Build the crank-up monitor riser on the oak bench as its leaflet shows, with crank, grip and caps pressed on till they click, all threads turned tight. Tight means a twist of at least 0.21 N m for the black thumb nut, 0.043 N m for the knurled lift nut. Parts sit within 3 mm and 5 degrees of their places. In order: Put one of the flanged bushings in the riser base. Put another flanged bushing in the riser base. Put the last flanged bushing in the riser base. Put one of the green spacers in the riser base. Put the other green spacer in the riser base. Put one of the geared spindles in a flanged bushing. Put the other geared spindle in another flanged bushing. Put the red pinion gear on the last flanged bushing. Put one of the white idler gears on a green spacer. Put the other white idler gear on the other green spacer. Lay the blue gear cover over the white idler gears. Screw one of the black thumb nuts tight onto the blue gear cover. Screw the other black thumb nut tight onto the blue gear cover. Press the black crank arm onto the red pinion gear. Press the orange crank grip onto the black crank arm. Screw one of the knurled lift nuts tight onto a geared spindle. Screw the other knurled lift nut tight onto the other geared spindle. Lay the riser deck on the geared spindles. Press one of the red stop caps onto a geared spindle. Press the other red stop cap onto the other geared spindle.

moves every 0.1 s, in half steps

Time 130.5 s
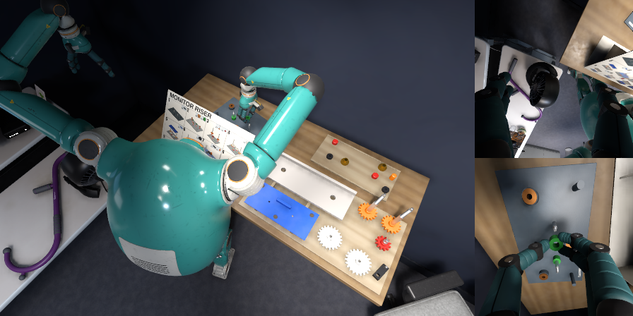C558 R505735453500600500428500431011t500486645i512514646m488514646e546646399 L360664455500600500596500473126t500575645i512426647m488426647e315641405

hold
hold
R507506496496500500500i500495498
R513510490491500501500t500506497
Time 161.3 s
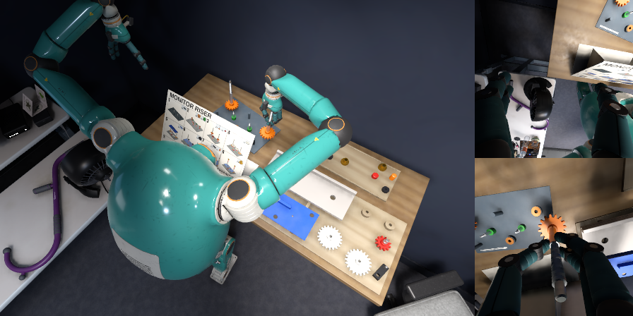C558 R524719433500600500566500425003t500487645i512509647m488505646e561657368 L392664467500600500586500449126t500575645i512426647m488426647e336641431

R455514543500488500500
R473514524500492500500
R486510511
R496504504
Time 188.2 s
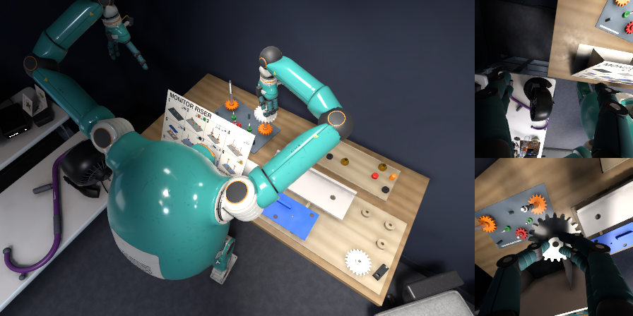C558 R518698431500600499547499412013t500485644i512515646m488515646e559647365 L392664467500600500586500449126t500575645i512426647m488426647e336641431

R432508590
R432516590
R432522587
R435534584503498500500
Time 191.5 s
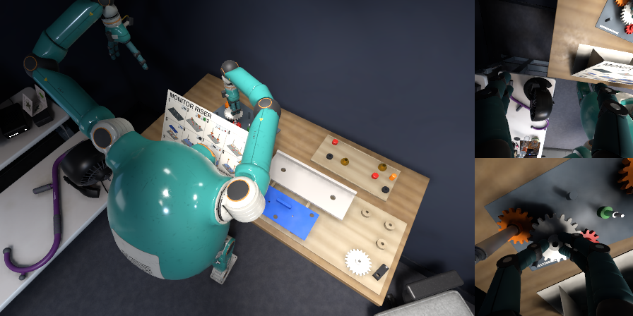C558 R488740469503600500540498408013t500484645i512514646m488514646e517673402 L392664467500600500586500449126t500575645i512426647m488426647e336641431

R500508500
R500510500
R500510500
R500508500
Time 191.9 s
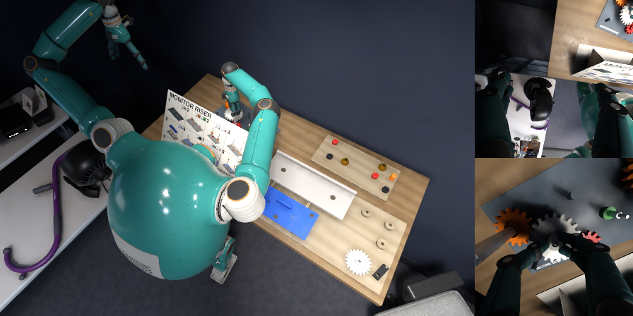C558 R488742469503600500540498408013t500484645i512514646m488514646e517674402 L392664467500600500586500449126t500575645i512426647m488426647e336641431

R500508500
R500510500
R500510500
R500508500
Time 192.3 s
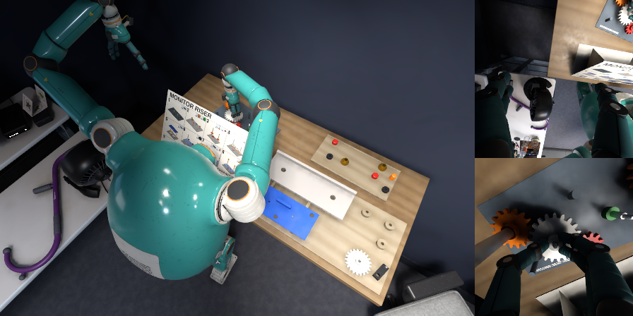C558 R488745469503600500540498408013t500484645i512514646m488514646e517675402 L392664467500600500586500449126t500575645i512426647m488426647e336641431

R500506500
R500504500
R500504500
hold
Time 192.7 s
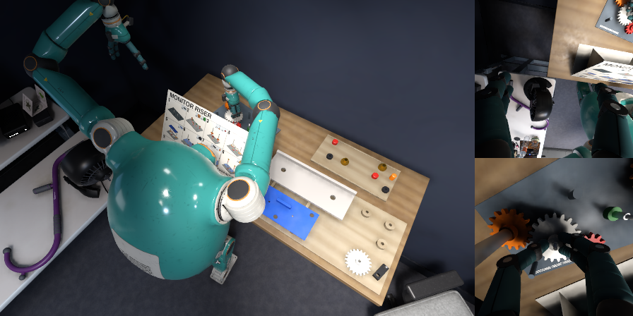C558 R488746469504600500540498408013t500484645i512514646m488514646e517676402 L392664467500600500586500449126t500575645i512426647m488426647e336641431

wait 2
Rt500507497i500494498m500494498
Rt500501500i500499500m500499500
Rt500498500i500501500m500502500
Rt500497500i500503500m500503500
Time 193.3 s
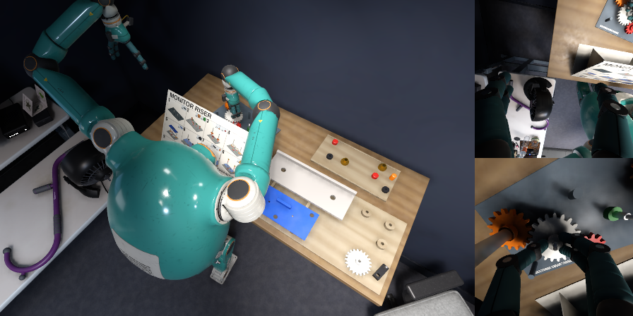C558 R488746469504600500540498408016t500483645i512515646m488515646e517676402 L392664467500600500586500449126t500575645i512426647m488426647e336641431

Rt500497500i500504500m500504500
Rt500497500i500504500
Rm500503500
Rm500501500
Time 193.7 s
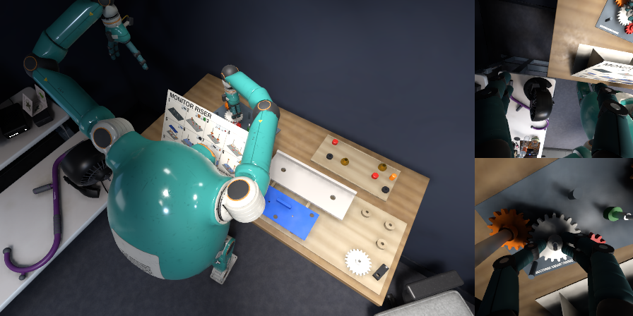C558 R488746469504600500540498408024t500479645i512520646m488520646e517676402 L392664467500600500586500449126t500575645i512426647m488426647e336641431

hold
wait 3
R500476500
R504452496
R518436479t500499500m500501500
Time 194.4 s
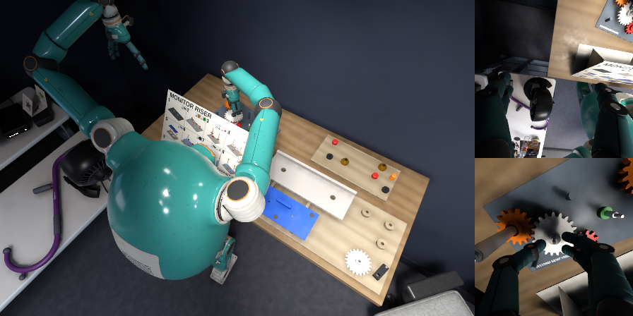C558 R488739468503600500540498408024t500479645i512520646m488520646e518673402 L392664467500600500586500449126t500575645i512426647m488426647e336641431

R536436457i500501500
R554446436t500499500m500502500
R564462423499500501500t500499500e598458445
R568476416
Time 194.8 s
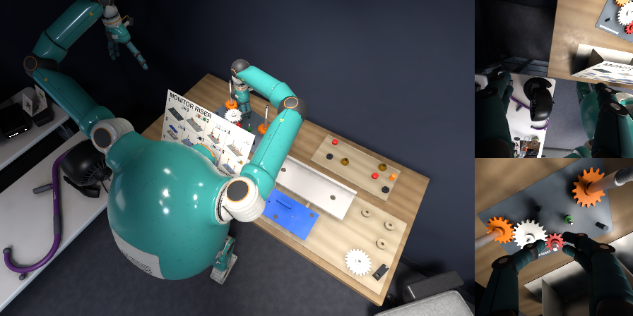C558 R500729454503600500540499408026t500478645i512521646m488521646e536663393 L392664467500600500586500449126t500575645i512426647m488426647e336641431

R568480413
R568486413499498501500
R568492413
R570496412
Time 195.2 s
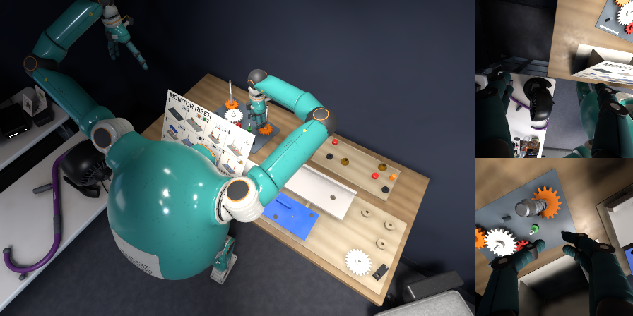C558 R515726435503600500541499409027t500478645i512521646m488522646e554659377 L392664467500600500586500449126t500575645i512426647m488426647e336641431

R570494414
R568496413
R567498412e547488403
R570500412499498501500e540488399
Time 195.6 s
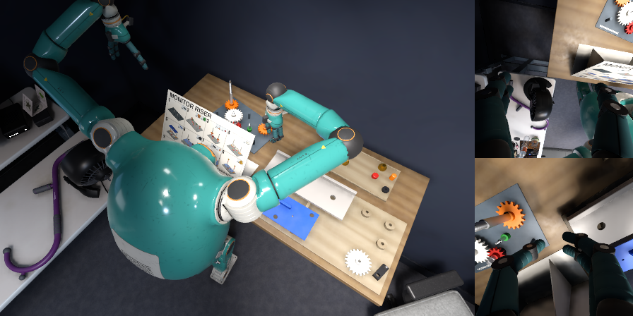C558 R530725416502600500541499409027t500478645i512521646m488522646e567657356 L392664467500600500586500449126t500575645i512426647m488426647e336641431

R568502413e533490398
R567506412
R565502413
R565502410499498499500
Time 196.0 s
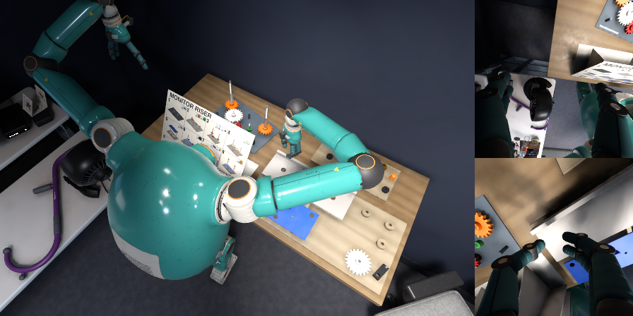C558 R544726397502600500542499409027t500478645i512521646m488522646e573655333 L392664467500600500586500449126t500575645i512426647m488426647e336641431

R565504410
R565504413
R565506410
R563506410
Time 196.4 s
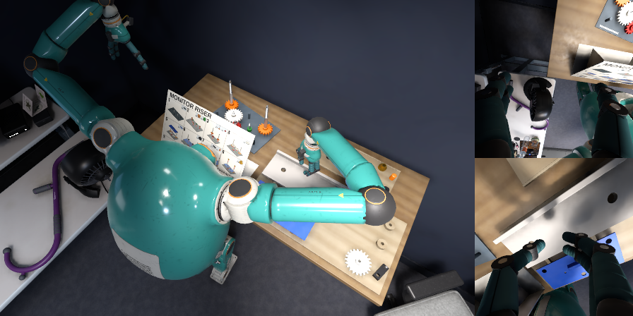C558 R558727378502600500542499409027t500478645i512521646m488522646e571654308 L392664467500600500586500449126t500575645i512426647m488426647e336641431

R563506410500498500500
R563508410
R563508410
R561510412
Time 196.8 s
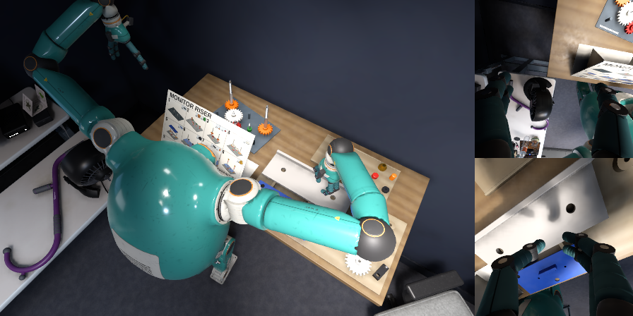C558 R570729360501600500543499410027t500478645i512521646m488522646e563651288 L392664467500600500586500449126t500575645i512426647m488426647e336641431

R561510409e455492431
R558510406
R558510406500498500500
R557512405
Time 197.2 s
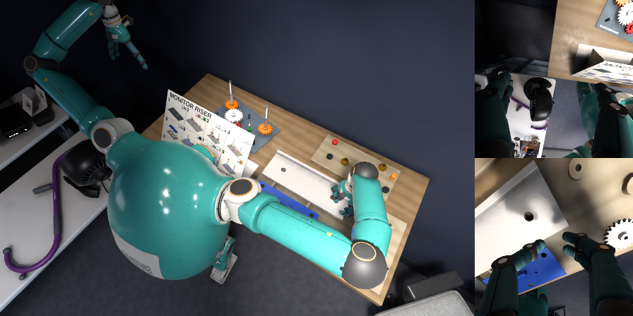C558 R584731337500600500544500410027t500478645i512521646m488522646e553649275 L392664467500600500586500449126t500575645i512426647m488426647e336641431

R554514405
R551514402e464496465
R547514400e467500468
R538516401e470500471
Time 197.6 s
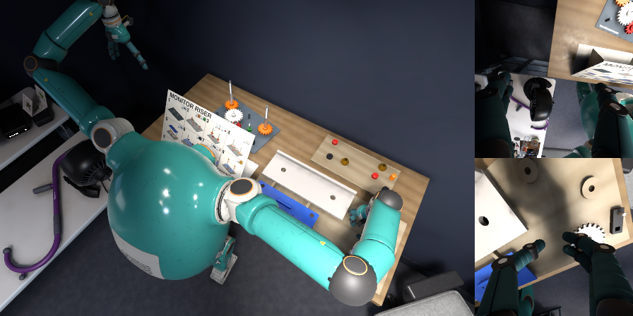C558 R594735316500600500544500410027t500478645i512521646m488522646e546648268 L392664467500600500586500449126t500575645i512426647m488426647e336641431

R531520399
R516520409499498499500
R499518424
R489512448
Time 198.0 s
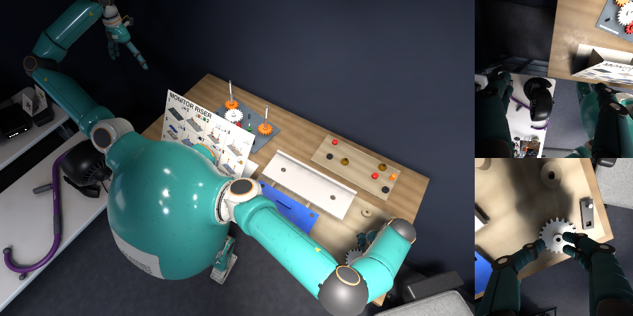C558 R596739298500600500545500411027t500478645i512521646m488522646e540647263 L392664467500600500586500449126t500575645i512426647m488426647e336641431

R484508470
R487504487500500500500
hold
R500502500
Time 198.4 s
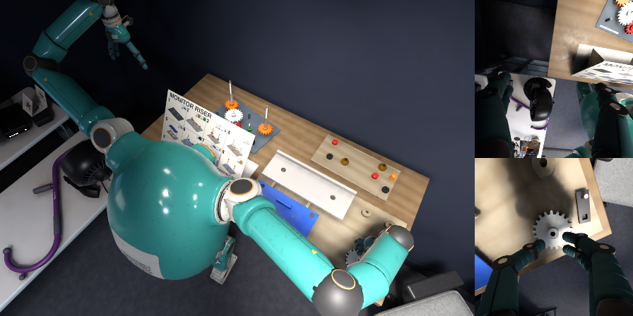C558 R594740295500600500545500411027t500478645i512521646m488522646e537646261 L392664467500600500586500449126t500575645i512426647m488426647e336641431

hold
hold
hold
R499522501e507510501
R499544504
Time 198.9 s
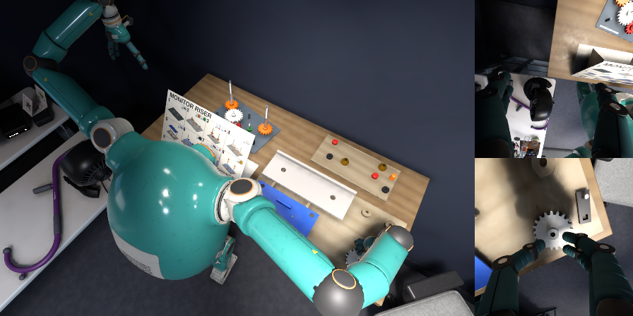C558 R594740295500600500545500411027t500478645i512521646m488522646e538647261 L392664467500600500586500449126t500575645i512426647m488426647e336641431

R499546504
R500534500
R500524500
R500516500
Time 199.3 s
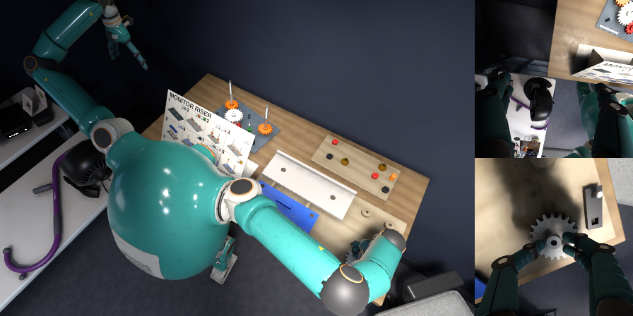C558 R594750296500600500545500411027t500478645i512521646m488522646e541648263 L392664467500600500586500449126t500575645i512426647m488426647e336641431

hold
hold
Rt500504500i500497500m500497500
Ri500496500m500496500
Rt500504500i500496500
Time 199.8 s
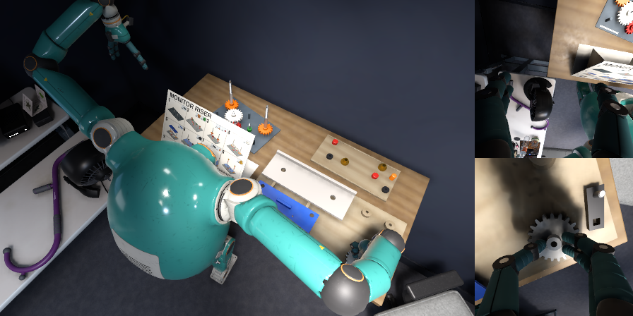C558 R594750296500600500545500411022t500480645i512519646m488520646e542648264 L392664467500600500586500449126t500575645i512426647m488426647e336641431

Rt500504500i500496500m500496500
Rt500504500i500496500m500496500
Rt500499500i500496500m500496500
Rt500503499i500498499m500499500
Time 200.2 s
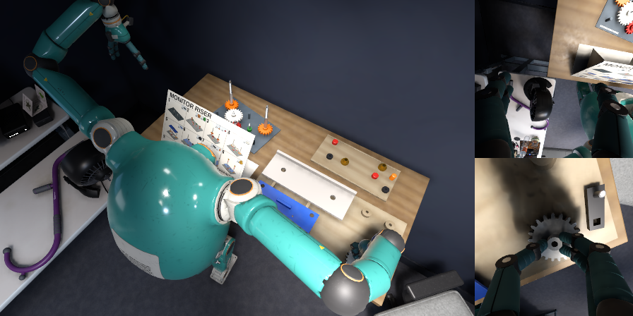C558 R594750296500600500545500411017t500482645i512515647m488515646e542648264 L392664467500600500586500449126t500575645i512426647m488426647e336641431

Rt500509496i500494497m500495498
Rt500516493i500490496m500491496
Rt500516493i500489496m500490496
Ri500489496m500490496
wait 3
R501488501
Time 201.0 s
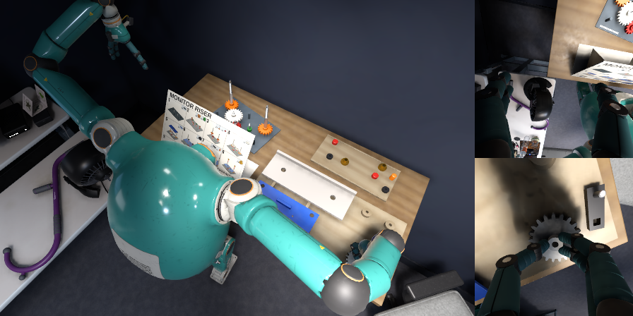C558 R594750296500600500545500411013t500485644i512515646m488514645e542648264 L392664467500600500586500449126t500575645i512426647m488426647e336641431

R504476507
R513466524
R523460545
R515450565500498500500e517504511
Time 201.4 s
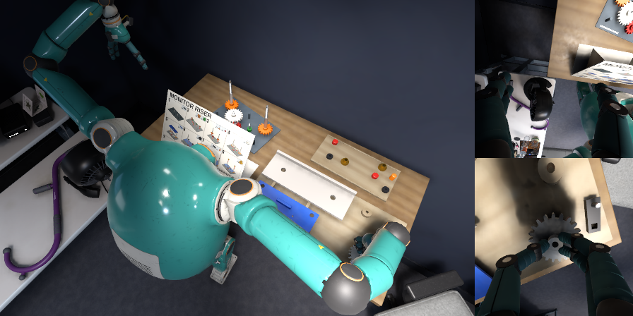C558 R597744301500600500545500411013t500485644i512515646m488514645e543648265 L392664467500600500586500449126t500575645i512426647m488426647e336641431

R499438578500496500500e511504508
R484432585500496500500
R474434584500496500500
R470434582501496501500
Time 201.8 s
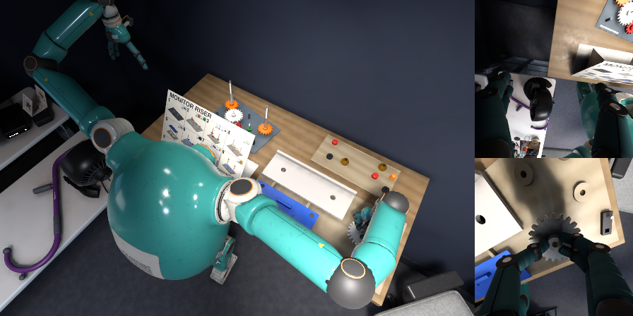C558 R594730318501600500547499412013t500485644i512515646m488514645e545648267 L392664467500600500586500449126t500575645i512426647m488426647e336641431

R466436578
R461438580500496503500
R457438581
R457440581500496500500e533508529
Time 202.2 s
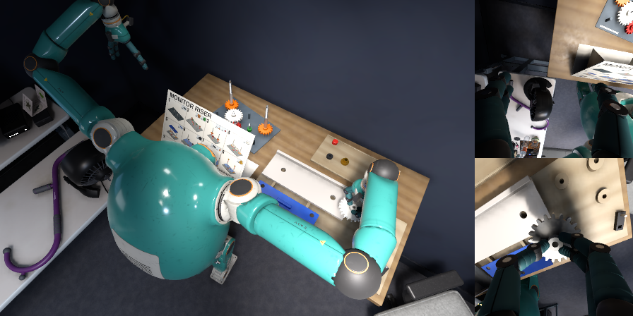C558 R586716335500600500549500413013t500485644i512515646m488514645e549647271 L392664467500600500586500449126t500575645i512426647m488426647e336641431

R456442580500496500500e536510535
R454442578500496500500
R450444580500496503500
R450446580500496503500
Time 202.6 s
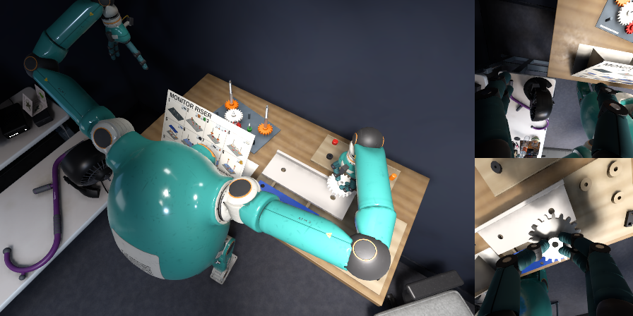C558 R576703353500600500552500414013t500485644i512515646m488514645e558649280 L392664467500600500586500449126t500575645i512426647m488426647e336641431

R450448580500496500500
R449450581500496500500
R446452581501496501500
R446454581500496503500
